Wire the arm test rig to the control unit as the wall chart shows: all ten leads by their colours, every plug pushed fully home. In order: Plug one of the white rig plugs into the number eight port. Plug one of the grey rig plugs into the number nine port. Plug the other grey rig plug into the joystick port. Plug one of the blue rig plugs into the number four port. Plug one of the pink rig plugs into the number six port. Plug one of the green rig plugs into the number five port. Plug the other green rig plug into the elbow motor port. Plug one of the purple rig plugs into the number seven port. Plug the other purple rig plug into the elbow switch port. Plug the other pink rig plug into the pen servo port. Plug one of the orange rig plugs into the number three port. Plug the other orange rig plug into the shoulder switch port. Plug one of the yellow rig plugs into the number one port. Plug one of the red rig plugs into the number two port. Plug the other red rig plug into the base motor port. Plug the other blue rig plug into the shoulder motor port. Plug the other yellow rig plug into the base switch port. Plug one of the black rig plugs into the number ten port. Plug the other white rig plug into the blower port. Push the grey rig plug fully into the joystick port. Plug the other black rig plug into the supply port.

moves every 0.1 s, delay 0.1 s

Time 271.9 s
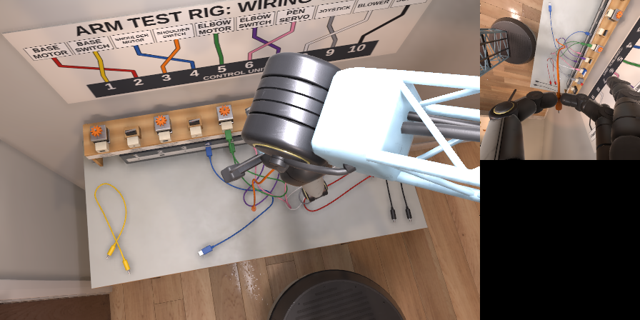C573 R520649299513598518454490588004t500483657i530594677m500511661r470594677e604530240

R450504497500480501500
R448506498500481501500e477518538
R445507499500480501500e472520537
R441507499501479501500e468524537
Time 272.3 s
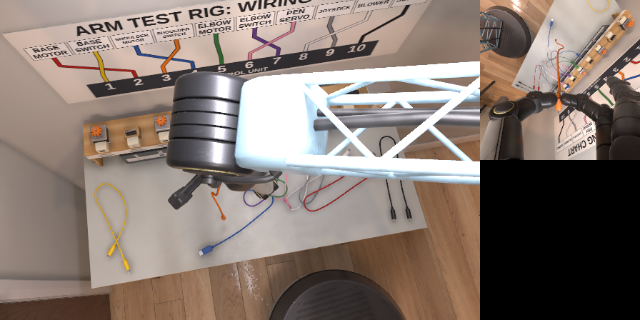C573 R497650298507598520430490571004t500483658i530594677m500511661r470594677e596538258

R439508499501479501500e465527535
R440509499500479501500e463528531
R444514499500479502500
R451523499501481502500
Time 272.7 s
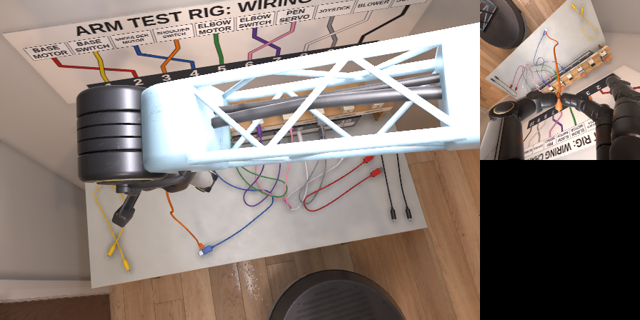C573 R471654297500598521411491545004t500483658i530594677m500511661r470594677e580550274

R464533501502484503500
R477540502502488504500
R488544502501492505500
R495546502501494506500e496514512
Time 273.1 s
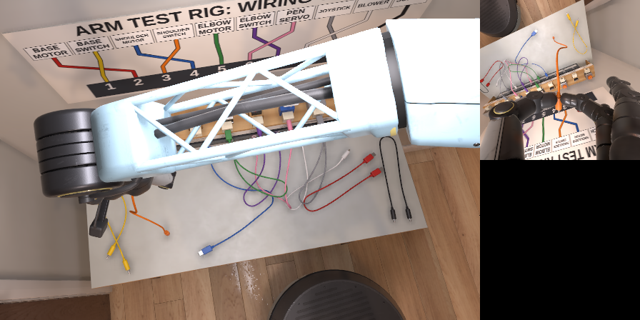C573 R453667297493597522403488522004t500483658i530594677m500511661r470594677e568562284

R499549502502495508500
R502551503503495510500
R505550504503495512500
R506548504503496514500
